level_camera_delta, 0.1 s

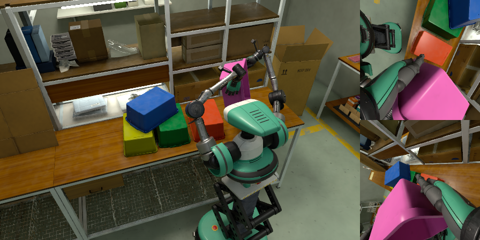R 371 936 1591, -60 31 -73, -51 55 66, 0, tips 64 96 80, 23 81 105, 5 86 111, -13 78 105, -31 68 91. L 297 931 1430, 18 41 89, 28 -89 35, 0, tips 65 -95 80, 23 -81 105, 5 -85 111, -13 -78 105, -31 -68 91. Base. Camera 1401, -2 65 76, 100 3 0

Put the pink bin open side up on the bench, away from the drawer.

R496498491498498501500t500500500i500497498m501491500r500497499l500497498 L501500508503499499500i500503498m500503503r500505499l500502498 B500500500
